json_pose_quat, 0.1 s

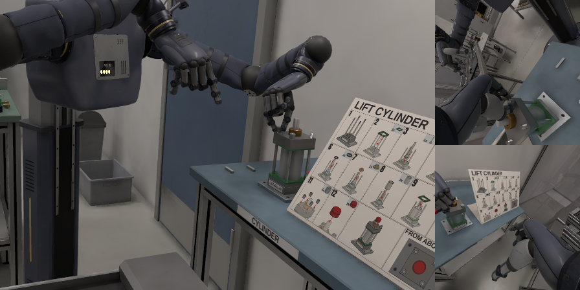R 468 -109 254, 1 26 -97, 100 -5 0, 72, tips 15 -12 123, 15 106 124, 6 44 74, -10 40 66, -21 39 60. L 552 141 166, 26 -22 -94, 64 77 0, 1, tips 15 -35 124, 16 -58 125, 6 -44 71, -10 -40 63, -21 -39 56. Base. Camera 1055 -956 427, -51 82 -26, 84 54 9
{"right": {"position": [0.468, -0.109, 0.254], "rotation": [0.090, -0.719, -0.683, -0.095], "gripper": 0.072, "thumb": [0.015, -0.012, 0.123], "index": [0.015, 0.106, 0.124], "middle": [0.006, 0.044, 0.074], "ring": [-0.010, 0.040, 0.066], "little": [-0.021, 0.039, 0.060]}, "left": {"position": [0.552, 0.141, 0.166], "rotation": [0.163, 0.337, 0.925, -0.061], "gripper": 0.001, "thumb": [0.015, -0.035, 0.124], "index": [0.016, -0.058, 0.125], "middle": [0.006, -0.044, 0.071], "ring": [-0.010, -0.040, 0.063], "little": [-0.021, -0.039, 0.056]}, "base": [0.000, 0.000, 0.000]}

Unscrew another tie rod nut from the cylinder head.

{"right": {"position": [0.467, -0.108, 0.254], "middle": [0.006, 0.043, 0.075], "ring": [-0.010, 0.041, 0.066], "little": [-0.021, 0.039, 0.061]}, "left": {"position": [0.552, 0.142, 0.167], "rotation": [0.172, 0.145, 0.974, -0.027], "gripper": 0.000, "thumb": [0.016, -0.050, 0.118], "index": [0.019, -0.041, 0.119], "middle": [0.006, -0.044, 0.069], "ring": [-0.010, -0.040, 0.061], "little": [-0.020, -0.040, 0.055]}}
